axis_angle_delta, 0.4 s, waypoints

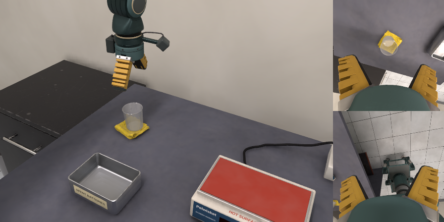R 529 75 263, 0 0 -100, 0 -100 0, 87. L 101 679 160, 0 0 -100, 19 -98 0, 87. Camera 530 104 537, -41 73 -56, 87 50 2

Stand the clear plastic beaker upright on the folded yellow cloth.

right position: 0.0 0.0 0.0
left position: 0.0 0.1 0.4; rotation: -0.99 0.08 -0.09 0.2; gripper: 8.7
